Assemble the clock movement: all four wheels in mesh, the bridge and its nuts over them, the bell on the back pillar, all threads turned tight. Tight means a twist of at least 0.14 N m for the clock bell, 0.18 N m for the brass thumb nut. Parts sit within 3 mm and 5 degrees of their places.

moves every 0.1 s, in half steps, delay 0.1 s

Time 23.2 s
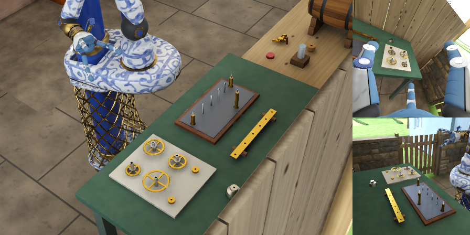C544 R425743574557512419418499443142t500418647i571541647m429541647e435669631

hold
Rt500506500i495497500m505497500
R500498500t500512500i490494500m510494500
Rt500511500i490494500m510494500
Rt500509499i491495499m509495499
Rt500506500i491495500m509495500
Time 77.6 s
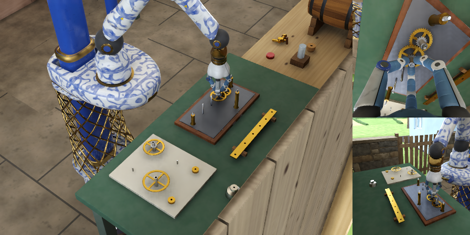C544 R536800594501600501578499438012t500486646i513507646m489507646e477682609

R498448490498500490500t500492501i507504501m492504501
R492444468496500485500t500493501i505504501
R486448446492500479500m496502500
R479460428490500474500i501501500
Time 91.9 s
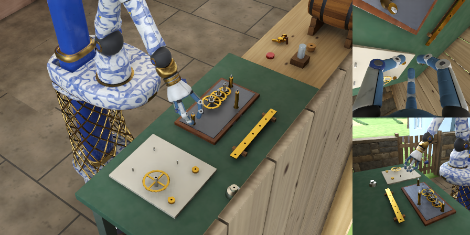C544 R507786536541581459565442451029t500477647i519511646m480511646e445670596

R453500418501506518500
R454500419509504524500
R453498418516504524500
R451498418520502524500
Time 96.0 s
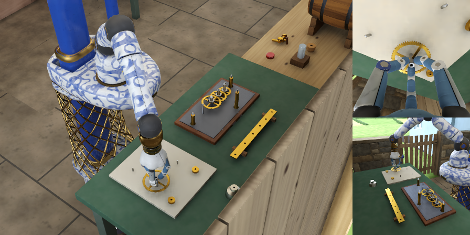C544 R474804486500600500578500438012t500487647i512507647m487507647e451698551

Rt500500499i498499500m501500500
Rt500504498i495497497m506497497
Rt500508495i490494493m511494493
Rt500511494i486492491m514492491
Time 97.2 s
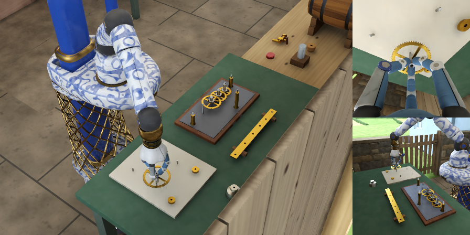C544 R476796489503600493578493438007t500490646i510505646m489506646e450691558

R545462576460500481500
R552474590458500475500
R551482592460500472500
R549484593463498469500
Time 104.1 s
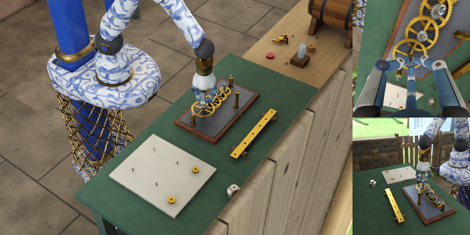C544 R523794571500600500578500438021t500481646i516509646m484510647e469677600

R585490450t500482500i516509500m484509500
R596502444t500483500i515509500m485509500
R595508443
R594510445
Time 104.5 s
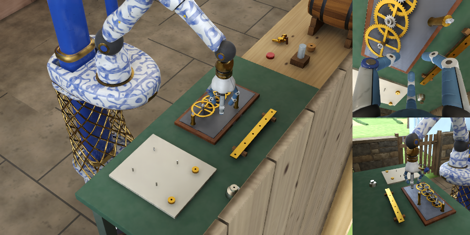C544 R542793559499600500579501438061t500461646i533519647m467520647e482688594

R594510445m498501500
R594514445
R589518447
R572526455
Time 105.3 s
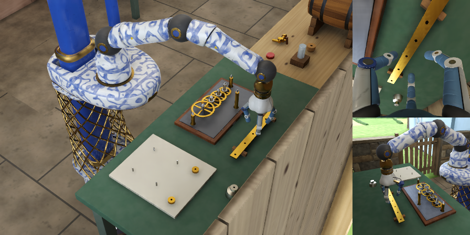C544 R569802543499600500579500438065t500459646i535520647m465521647e500719581

hold
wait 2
R499500502
hold
hold
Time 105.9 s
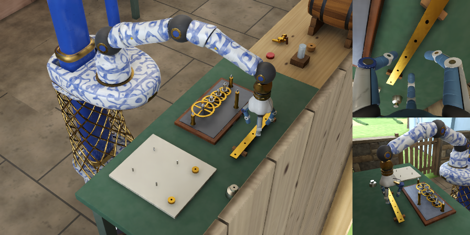C544 R569802544500600500579500438065t500459646i535520647m465521647e500719581

hold
R497508501
R495518502
R492528503
R492536503
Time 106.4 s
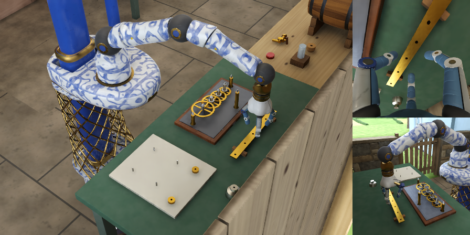C544 R569804544500600500579500438065t500459646i535520647m465521647e500719581

R495534502
R500528500
R500516500
R500508500
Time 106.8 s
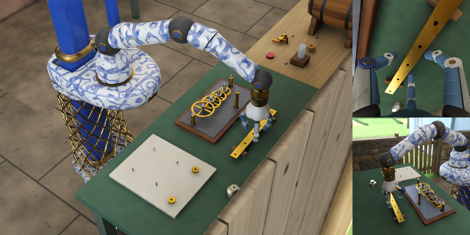C544 R568812544500600500579500438065t500459646i535520647m465521647e501721581

hold
hold
hold
Rt500510500i493496500m507495500
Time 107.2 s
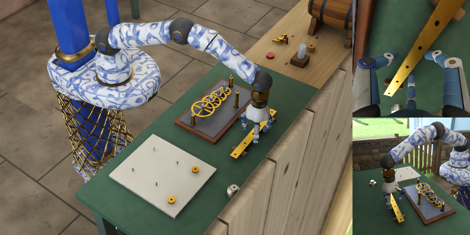C544 R568813544500600500579500438065t500459646i535520647m465521647e501721581

Rt500508502
Rt500508502i494496500
Rt500510501m503498500
Rt500512499i498498500m504498499
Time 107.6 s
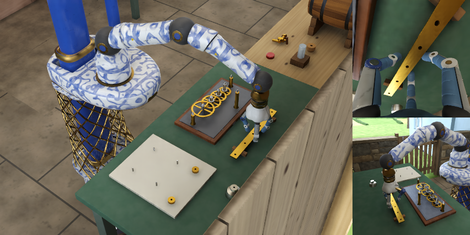C544 R568813544500600499579500438048t500470648i529517647m471517647e501721581

Rt500512498i498499500m505497499
Rt500511498m505497499
Rt500514497i498498500
Rt500515495m502495498
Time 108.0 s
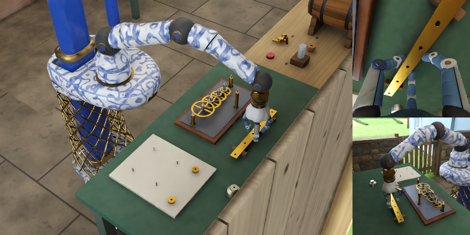C544 R568813544500600500579500438042t500478648i528518647m474517647e501721581

Rt500518493i498494499m501493498
Rt500519491i497491498m500491498
Rt500520489i497488497m500489498
R500498500
R498488499
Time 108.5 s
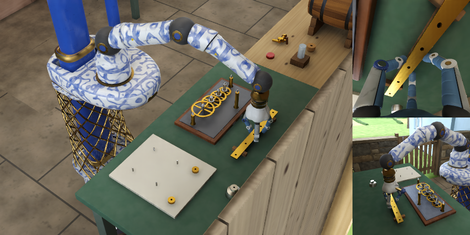C544 R568813544500600500579500438041t500481647i528520647m472519646e501721581

R498474499
R499454502
R496434505
R488416512
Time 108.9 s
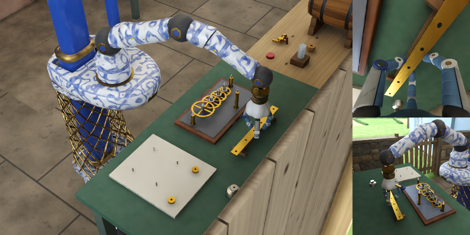C544 R568806544500600500579500438041t500481647i528520647m472519646e500718582

R480410522
R466416538
R455428553
R443446565
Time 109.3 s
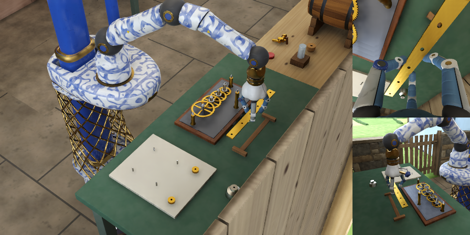C544 R561786552500600499579499438042t500481647i528520647m472519646e491699589

R437466571
R433482573
R432492575
R432498575
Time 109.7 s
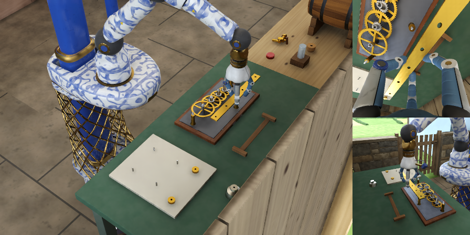C544 R548782566501600499579499438042t500481647i528520647m472519646e482687596

R432504575
R437516571
R444528563t500502500i500495500m500495501
R462538542t500504499i500492499m500492500e491494520
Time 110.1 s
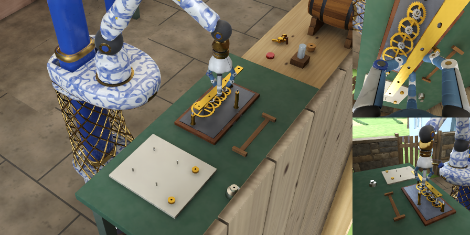C544 R533786583501600499578499438042t500480647i528520647m472519647e469677605

R480542522t500506498i500489499m500489500
R492534509t500511496i499488499m500488499
R497520503t500516493i499488498m501489498
Rt500521491m501490497
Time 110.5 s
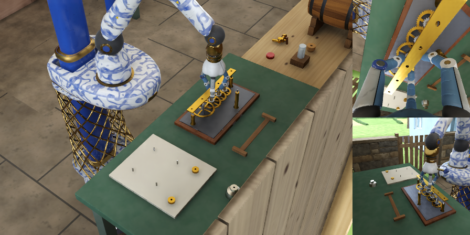C544 R530793586500600500578500438042t500477649i528516647m472515648e471678607

R500500500
hold
R500498500
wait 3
R500500500
R501504498
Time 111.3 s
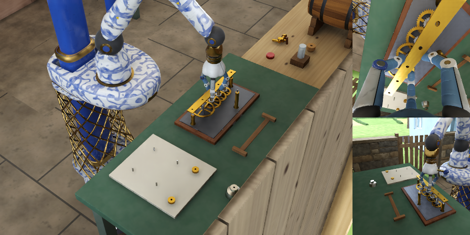C544 R530794586500600500578500438042t500478649i528516647m472516647e472678607

R503508497
R503508499
R500506500
R498506499
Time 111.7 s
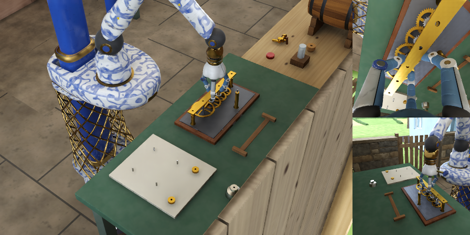C544 R531796585500600500578500438042t500478649i528516647m472516647e473679606

R498508499
R500508500
R500506500
R500506500
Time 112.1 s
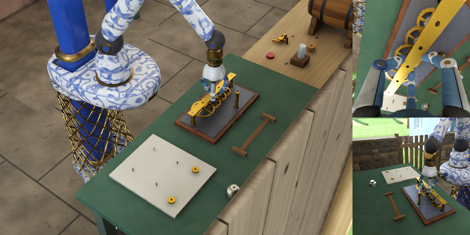C544 R531798585500600500578500438042t500478649i528516647m472516647e474680606

R500506500
R500506500
R498506499
hold
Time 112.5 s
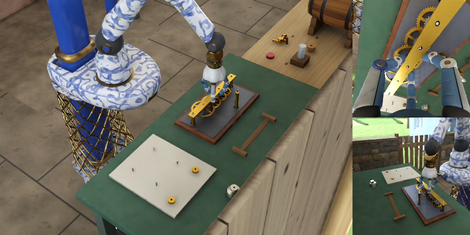C544 R531800585500600500578500438042t500478648i528516647m472516647e475681606

hold
Rt500505498i499500499m500499500
R500502500t500502499i499500500
Rt500500501i500499500m500499500
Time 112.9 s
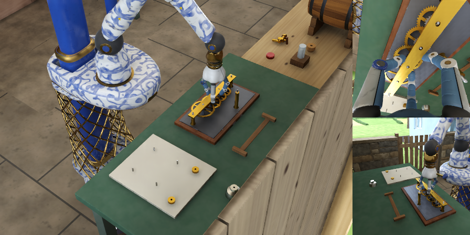C544 R530800585500600500578500438043t500478648i528518647m472518647e475681606

R500498500t500499500i501499500m499499500
R500494500t500499500i502500500m498500500
R500484500t500498499i503500500m497500500
R499470497t500497499i504501500m496501500
R495454487496500494500t500488499i508503500m492504500
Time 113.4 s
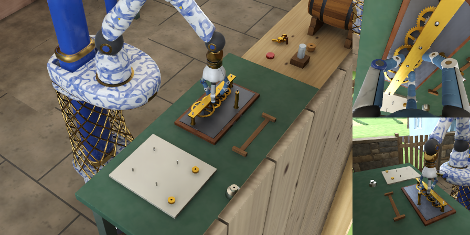C544 R531798585500600500578500438047t500475649i530518647m471518647e475680606

R487442470495498487500t500483499i511506500m488506500
R476448444493498482500t500483499i512507500m487507500
R469462417488498477500t500490499i507504500m492504500
R463478403483500475500t500496499i502501499m498501499
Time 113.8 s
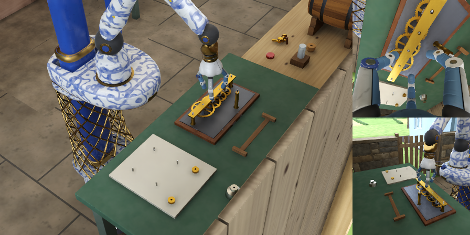C544 R527787576511599495578488439077t500457647i542524647m458524647e461673605

R462490401479500473500i498499500m502499500
R463496399474498474500i497498500m503498500
R463500399472500475500i497498500m503498500
R462500401470502478500
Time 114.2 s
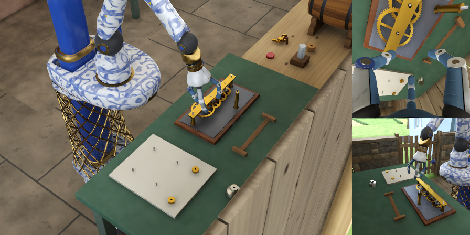C544 R520785553531593480574463444077t500455647i541523647m459524647e452671601

R462500401470502485500m502499500
R462502401468502488500
R464502402471502492500
R466500398482502501500
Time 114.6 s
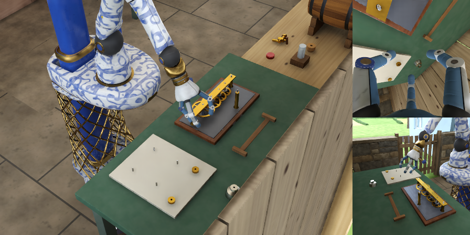C544 R512784531540582459568443454075t500455646i540523647m461523647e449671592

R467502396494502513500
R467502396504502521500
R467500396511502524500
R467502396517502525500e527534442
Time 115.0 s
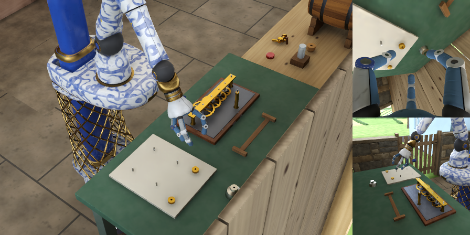C544 R506785511533584456572448455074t500455646i540522647m461523647e450674584

R467506396520502524500e530544430
R469512395523500523500e527558418
R469520397526500520500e525574408
R469532401527500518500e522594400
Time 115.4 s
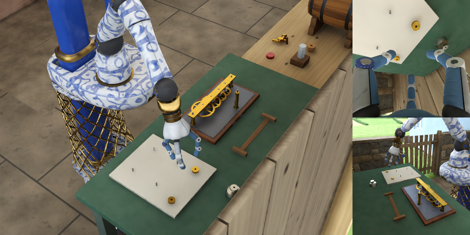C544 R498786489517594470580469448074t500455646i540522647m461523647e456684569

R473544412528500516500
R480552435527498514500
R491554461521498511500
R496542483514500508500
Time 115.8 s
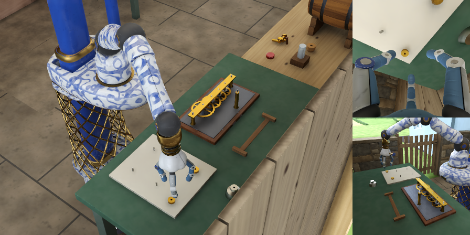C544 R492797470503600494583495445074t500455646i540522647m461523647e460713545

R501526494507500503500
R501510498
R500502500500500500500
R500498500500500500500
